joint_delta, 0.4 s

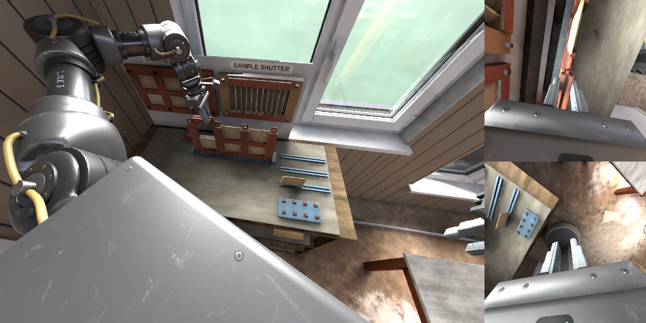R joints 139 39 -118 136 -67 29 20, 380 -260 390, 0 0 -100, -29 -96 0, 22. L joints 112 67 -118 97 -72 15 -124, 485 480 250, 7 -18 -98, -90 -43 2, 21. Torso joints 762. Base. Head 34 54. Camera 110 41 708, 48 33 -81, 56 -83 0

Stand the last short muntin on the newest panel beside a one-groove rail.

L447500496493549475494479 B500500500 E500500
